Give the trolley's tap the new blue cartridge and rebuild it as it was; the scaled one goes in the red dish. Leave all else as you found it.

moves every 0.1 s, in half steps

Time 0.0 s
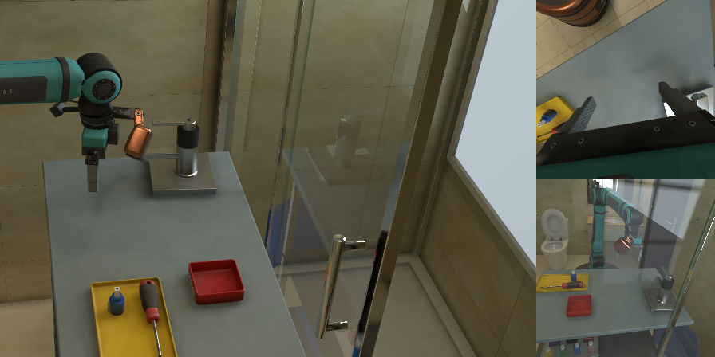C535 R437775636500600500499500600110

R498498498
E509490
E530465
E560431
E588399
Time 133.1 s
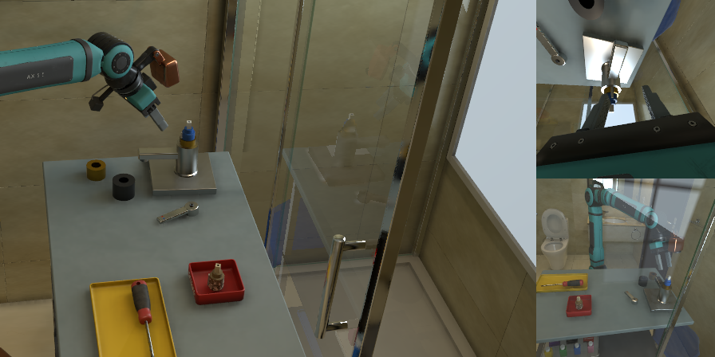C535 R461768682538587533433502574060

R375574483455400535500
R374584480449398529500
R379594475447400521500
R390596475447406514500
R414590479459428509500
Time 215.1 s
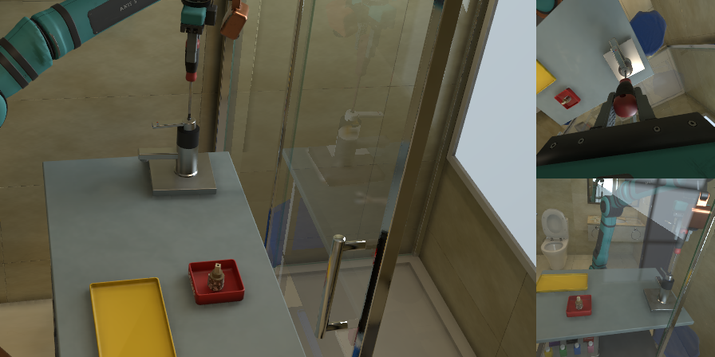C535 R482724683500600500518500598031

R500502500498642500500
R500502500498642501500
R501502497498644501500
R500502497499644499500
R499502497498644499500
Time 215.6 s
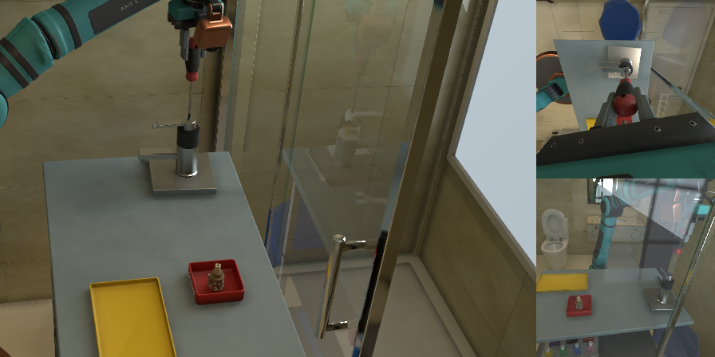C535 R482724683500600501593500537031

R501502498498642499500
R500502498498610500500
R500502498498566500500
hold
R499502496500510500500
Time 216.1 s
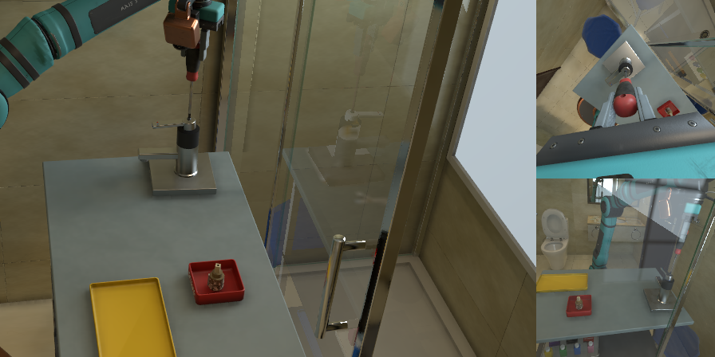C535 R482724683500600500596500471031

hold
hold
hold
R499492498
R497486499498492501500
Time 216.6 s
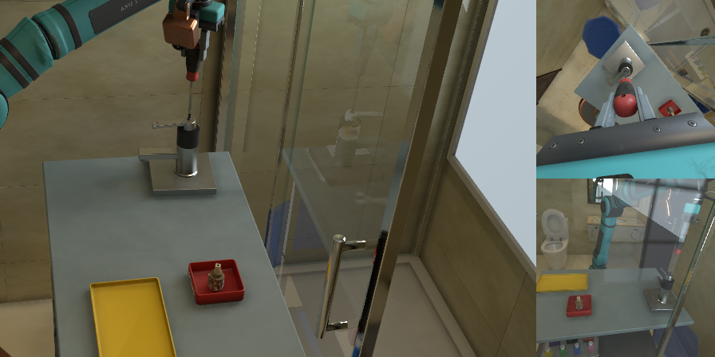C535 R483724683500600500595500469031

R497484499498456501500
R495486497500412500500
R495492497500378500500
R496496496502364500500
R496496496500360498500
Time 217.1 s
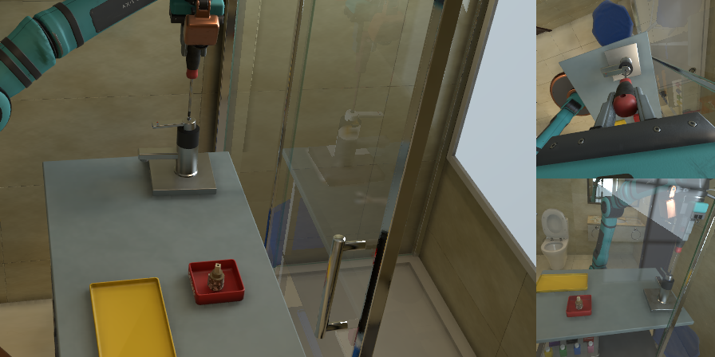C535 R482722683500600500596501527031

R495496496501360498500
R496496495500360500500
R495496496500360500500
R498496494500358500500
R497496495502358499500
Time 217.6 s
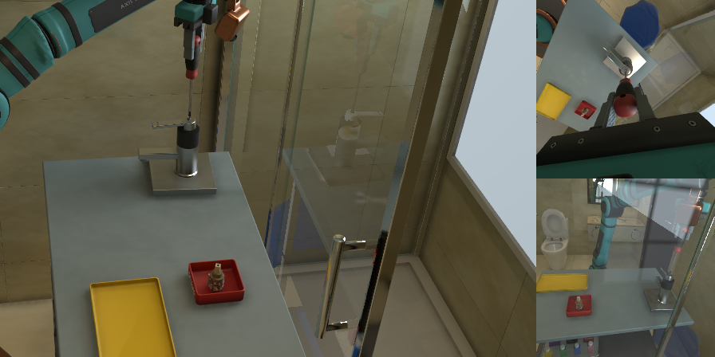C535 R482722683500600499528501596031

R498496494502358499500
R498496494500360500500
R498496496500360500500
R499498496500360500500
R499496497500358500500
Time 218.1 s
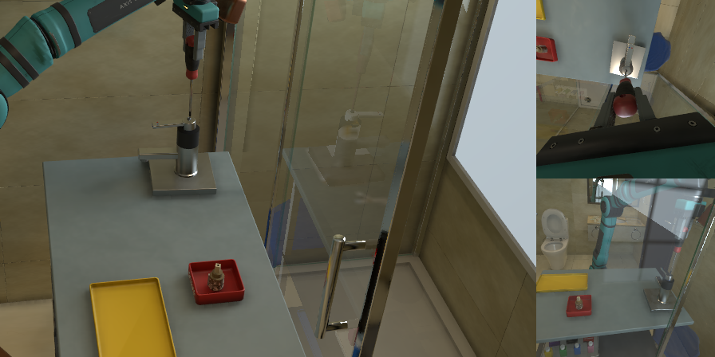C535 R482722682501600500434501575031

R500496497501358501500
R500496497501358502500
R501498497501360502500
R500498498500360500500
R498496498500358500500
